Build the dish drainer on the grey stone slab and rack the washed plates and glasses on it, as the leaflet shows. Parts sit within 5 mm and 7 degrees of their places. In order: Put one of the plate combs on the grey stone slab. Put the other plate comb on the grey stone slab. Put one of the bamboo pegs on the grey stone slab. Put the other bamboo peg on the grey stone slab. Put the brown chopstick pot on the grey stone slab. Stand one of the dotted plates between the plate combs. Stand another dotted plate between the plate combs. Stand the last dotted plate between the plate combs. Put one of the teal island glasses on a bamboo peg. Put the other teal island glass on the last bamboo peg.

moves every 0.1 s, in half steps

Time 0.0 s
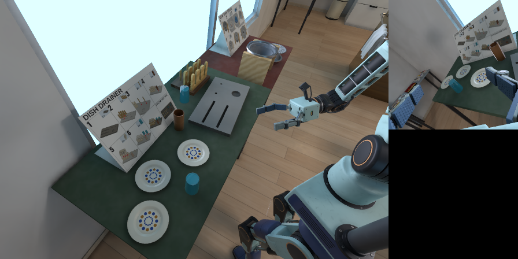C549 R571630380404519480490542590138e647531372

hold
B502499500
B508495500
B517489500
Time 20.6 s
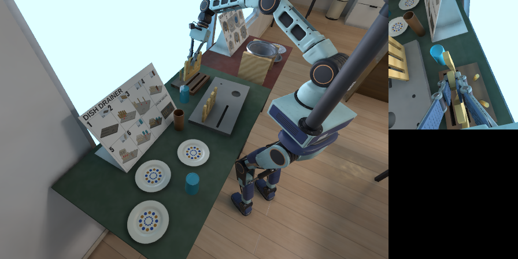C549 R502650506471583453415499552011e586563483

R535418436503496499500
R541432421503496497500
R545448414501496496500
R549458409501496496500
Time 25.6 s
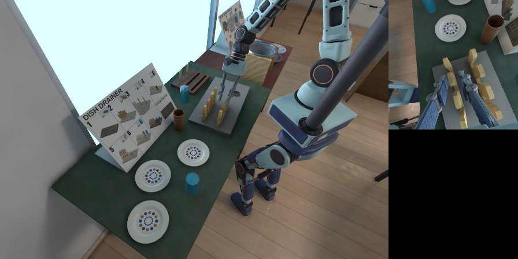C549 R541652435477588459412499548027e608519449

R449462573497528501500
R441476583497532503500
R441492583497534503500
R440498585497536503500
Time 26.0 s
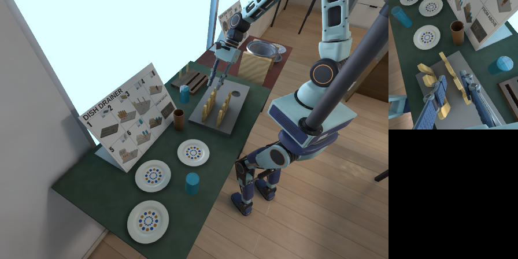C549 R529646452467587463426500567035e607520451

R444502582497536503500
R445502578499536504500
R445502578501538504500
R447504577501538504500
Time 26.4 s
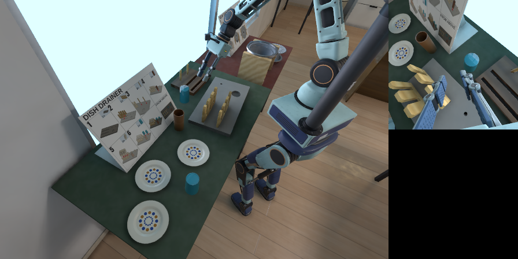C549 R518646468457586471444500583035e603525457

R447504577499536504500
R444502580501536504500
R442502581501538504500
R444504582501536504500
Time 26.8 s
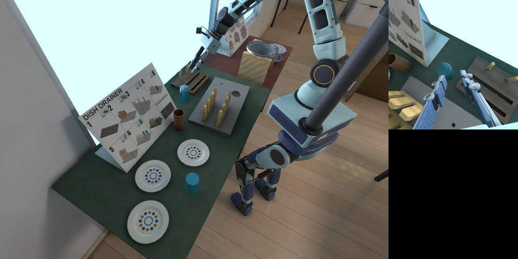C549 R504647488448584485472500596035e597530461

R442506588501536504500
R442512588501534504500
R444524580501530504500
R452536570502524505500
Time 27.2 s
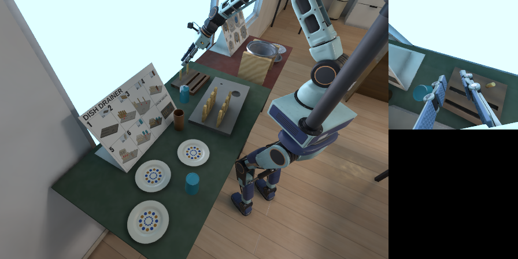C549 R491650506444583497496501600035e587539465

R466542547503518503500
R484540522501512503500
R495524509
hold
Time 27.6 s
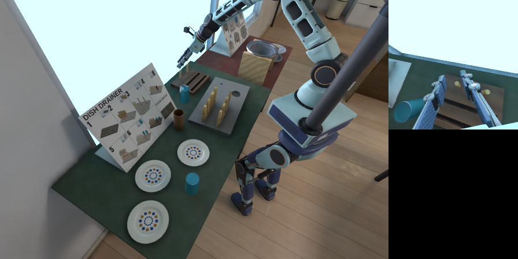C549 R487658513443582503506501600035e583546468

R500500500
hold
hold
R501500498
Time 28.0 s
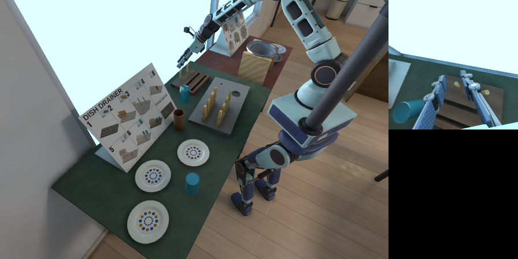C549 R487658513443582503506500600035e583546468

R500512500
R501534503
R501550503
R499554502
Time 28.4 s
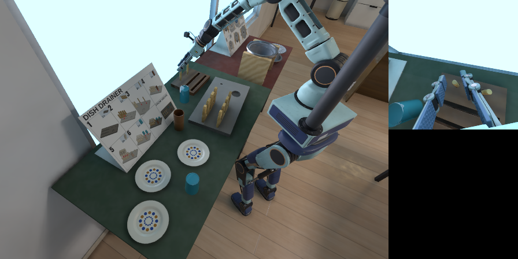C549 R487665513443582503506500600035e582550471

R500550500
R500540500
R500526500
R500518500
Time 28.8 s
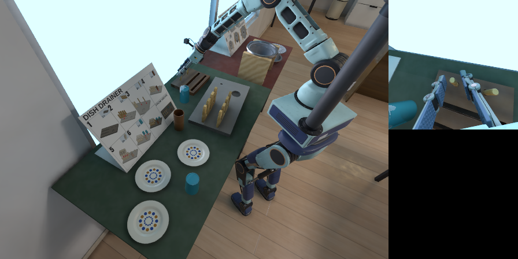C549 R487674513443582503506500600035e581556474

R500512500
hold
hold
hold
R500500500500500500464
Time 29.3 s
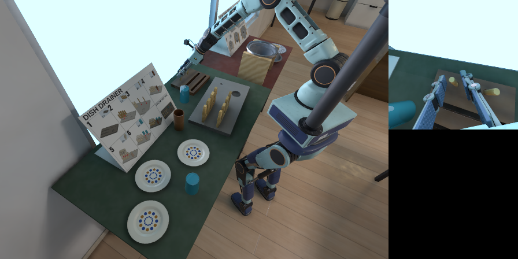C549 R487675513443582503506500600035e581557475

hold
hold
hold
hold
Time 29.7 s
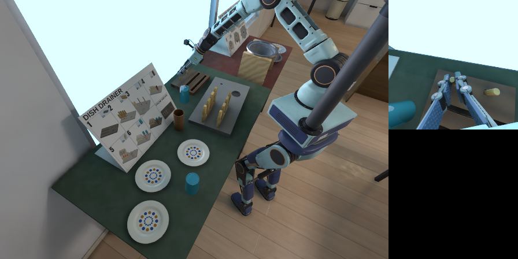C549 R487675513443582503506500600011e581557475

hold
R500488500
R500466500
R509450499500504500500
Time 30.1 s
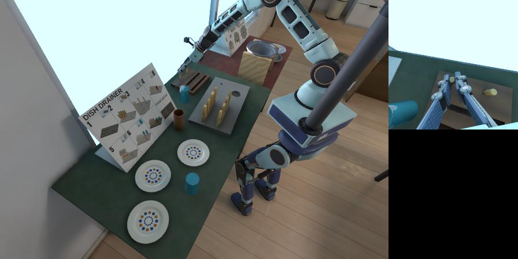C549 R487670513442582504506500600011e581555474

R522444497500508500500
R545450493500516500500
R576468489501524498500
R596484485500530500500
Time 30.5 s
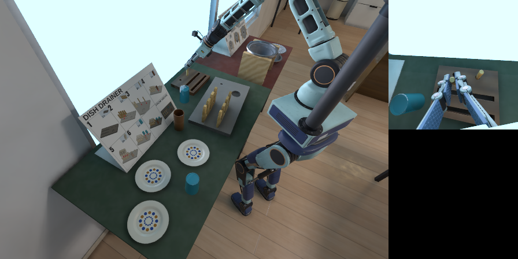C549 R500661511444582513521499598011e589542469

R603496485498534499500
R602506487498536499500
R598510486498538499500e587488531
R600508487498538499500
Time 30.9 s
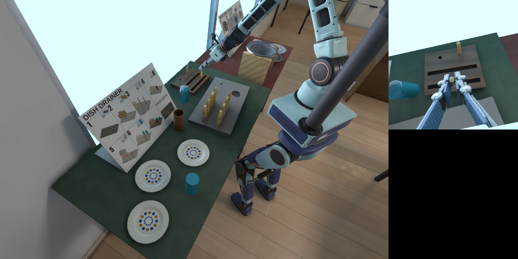C549 R522661509449582528548500588011e610535475

R598508486500536500500
R601510485500536500500
R603512485498534499500
R587518488498526499500
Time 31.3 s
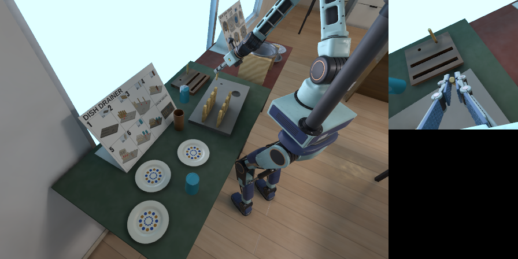C549 R542663506457582539567500574011e624534477

R560524493500516500500
R533524497500508500500
hold
R501502498499502497500
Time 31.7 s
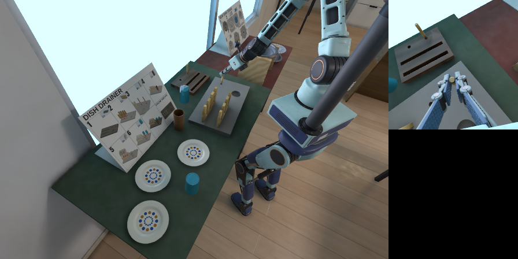C549 R551667505460582542573501568011e629536480

hold
R500500500500500500500
hold
hold
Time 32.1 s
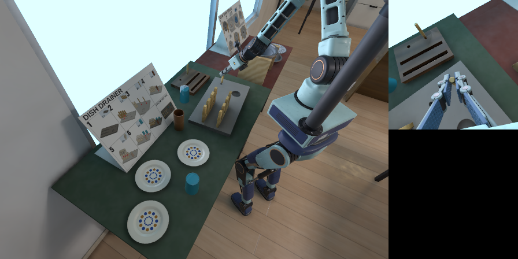C549 R551667505461582542573500568011e628536480

R499506504
R499512508
R500514506
R499512502
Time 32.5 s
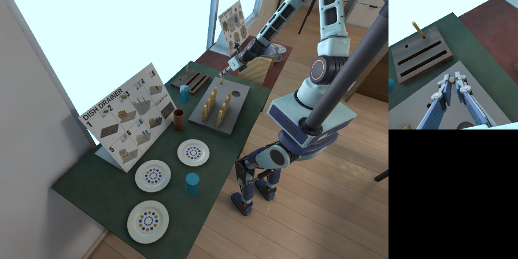C549 R551669506461582542573500568011e628538482

R500510500
R500512500
R500514500
R500516500
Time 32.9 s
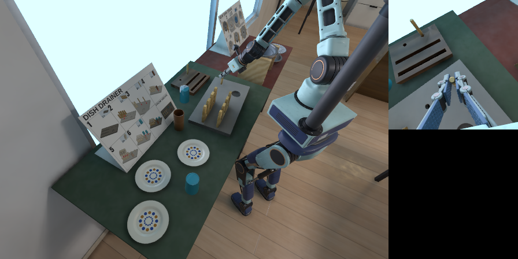C549 R551672506461582542573500568011e628541484

R500516500
R500516500
R500510500
hold
hold
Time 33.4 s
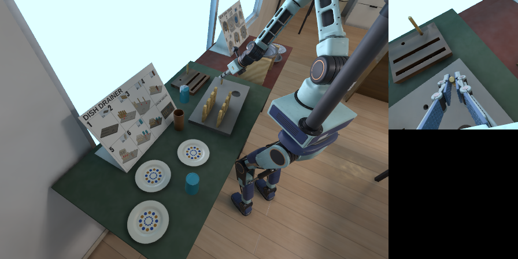C549 R551674506460582542573500568011e627544487

R500504500500500500521
hold
hold
hold
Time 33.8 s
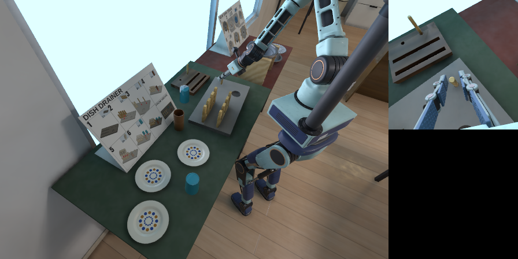C549 R551675506460582542573500568032e627544487

hold
hold
hold
hold
hold
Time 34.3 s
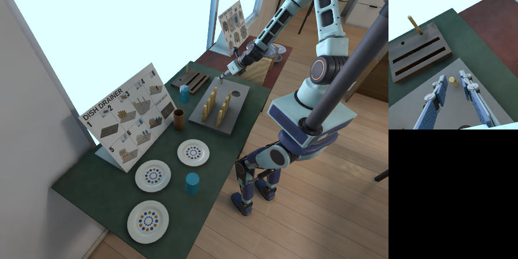C549 R551675506460582542573500568032e627544487

R503478499
R503454497
R497442497
R483440505500502500500
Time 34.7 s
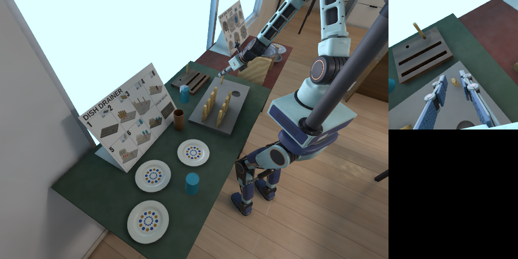C549 R551666506460581542573500568032e628536480

R457446521498504499500
R429452534500506500504
R409462540500506500500
R404472543500506500500
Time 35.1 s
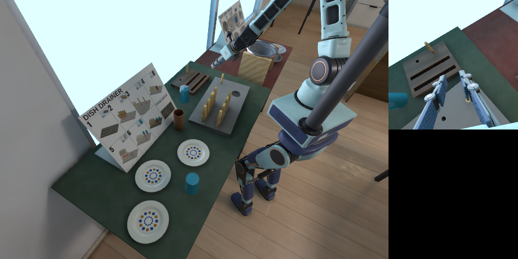C549 R537656512462582543576501565032e617529470

R404478544502508501500
R401482546502508501500
R404486544500508500500e450544527
R406490545502508501500
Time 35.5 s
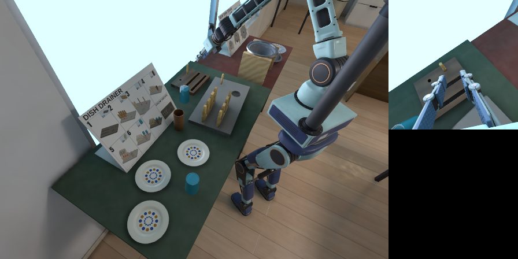C549 R515652521465582545579500561036e604536473

R412504545502506501500
R421518538502504501500
R446532527502504501500
R473538516
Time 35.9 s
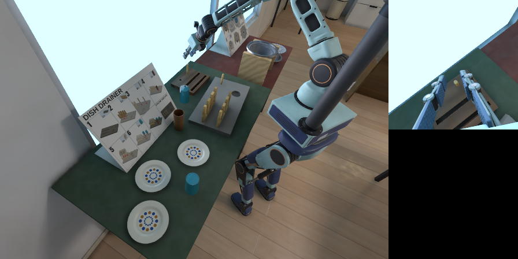C549 R498655529467582546581500558036e593549478

R492526506
R499508502
hold
hold
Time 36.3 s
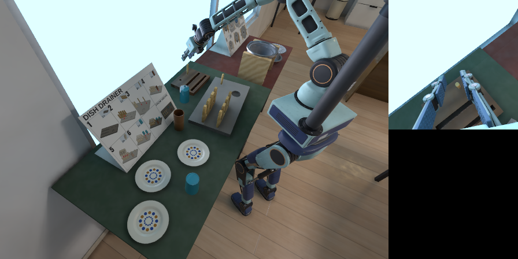C549 R497658530467582547582500558036e591551479

hold
hold
R504522499
R506546500
R504556501
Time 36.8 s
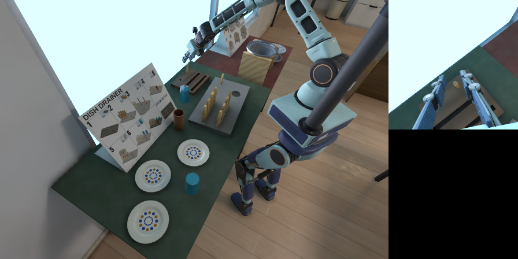C549 R498663530467582547582500558036e590553479

R502552501
R500542500
R498532499
R500522500
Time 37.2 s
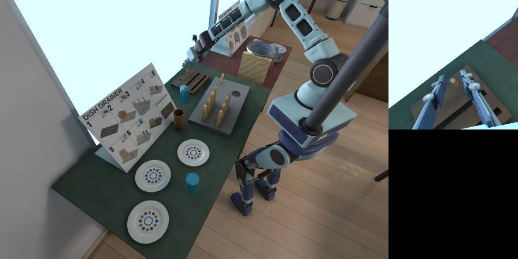C549 R498672530467582547582500558036e587558481

R502516501
hold
hold
hold
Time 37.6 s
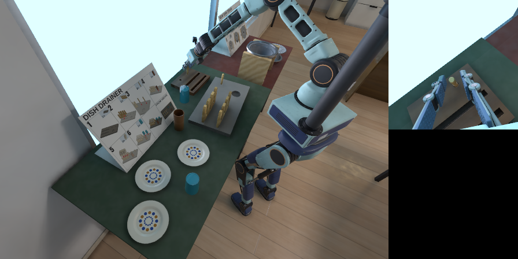C549 R498675530467582547582500558036e586559481

R500500500500500500464
hold
hold
hold
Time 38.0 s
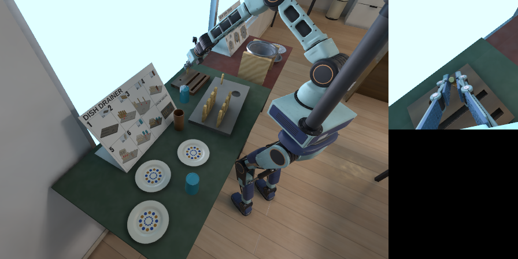C549 R498675530467582547582500558011e586559481

hold
hold
R500488500
R501468498
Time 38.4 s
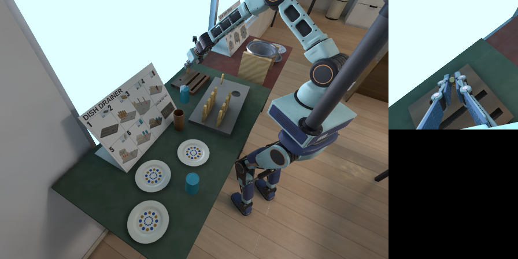C549 R498673530467582547582500558011e586559481

R506450494
R514442484498498499500
R531448466498492499500
R552460444500488500500
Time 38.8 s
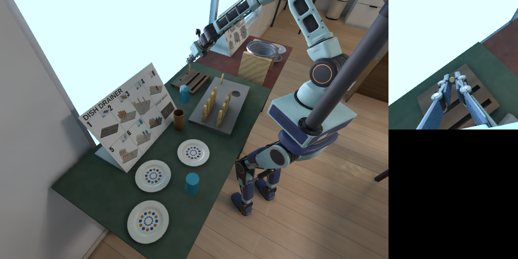C549 R503661525465581546579500561011e592549478

R566476428500486500500
R573488420498484499500
R575496418499484497500e552450478
R575498418499484497500
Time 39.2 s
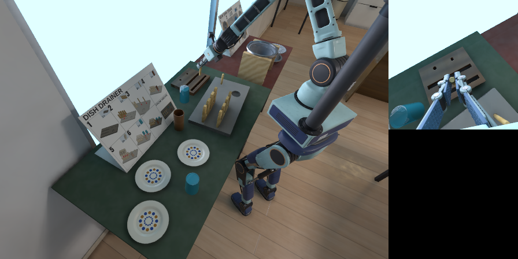C549 R517658510460581542572500569011e603535471

R574500418498482499500
R574504416498482499500
R572512422498484499500
R568524427498486499500
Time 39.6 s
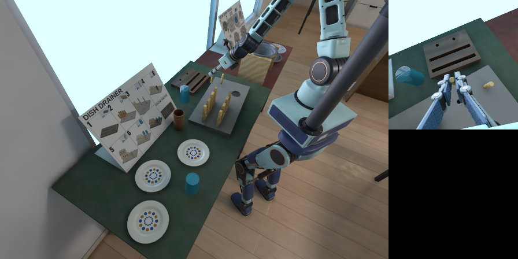C549 R535659490454581536562500578011e615529469

R552536444498488499500
R529544466498492499500
R512536485498496499500
R504518495
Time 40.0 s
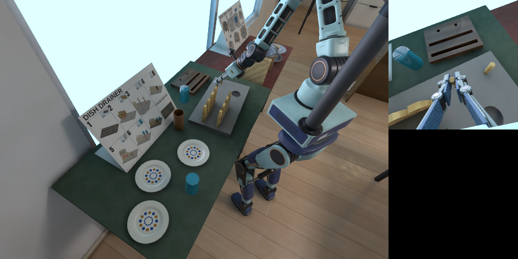C549 R541667484453581533558501581011e619535477

R501504498
hold
hold
R498506499
R497512497
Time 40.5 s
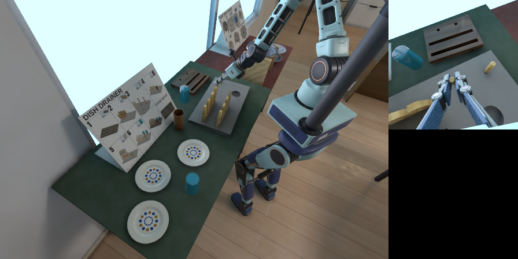C549 R541667483453582533558501581011e618535478

R499512497
R500512500
R500512500
R500512500
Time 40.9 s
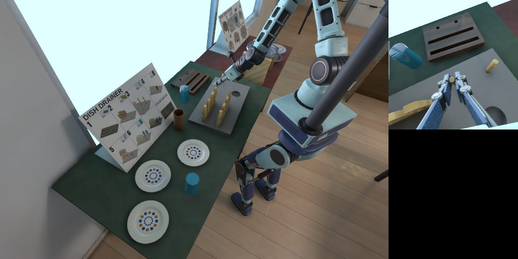C549 R540670483453582533558501581011e617539480

R500512500
R500514500
R500518500
R500516500
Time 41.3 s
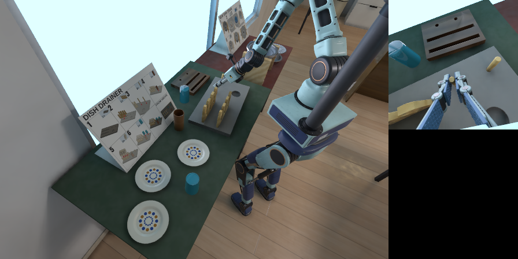C549 R540674483453582533558501581011e616542483

R500508500
hold
R500506500
hold
R500506500500500500521
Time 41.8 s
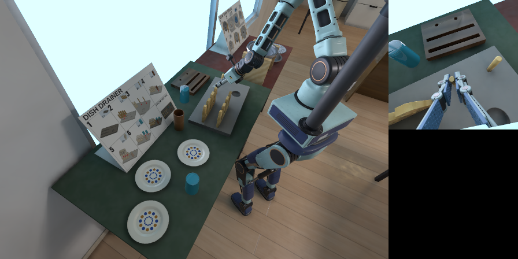C549 R540674483452581534558500581011e616543484

hold
hold
hold
hold
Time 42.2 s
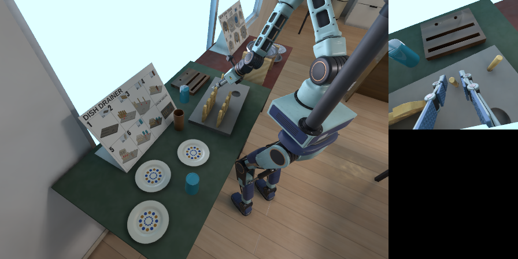C549 R540675483452581534558500581032e616544485

hold
hold
hold
R503476497
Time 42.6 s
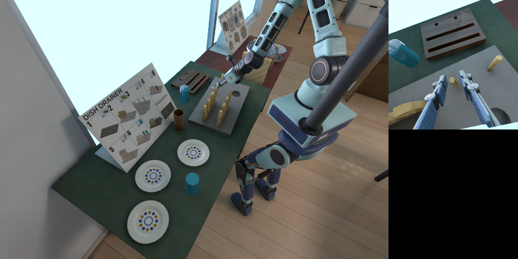C549 R540675483452581534558500581032e616544485

R506452496
R503434492
R494424487501500498540
R478420471499498497540
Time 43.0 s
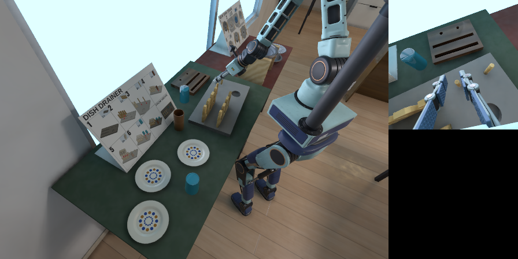C549 R540659481453581534558500582035e619529471

R462422453499498497540
R445438438501498498540
R432454427500498500530
R429472424
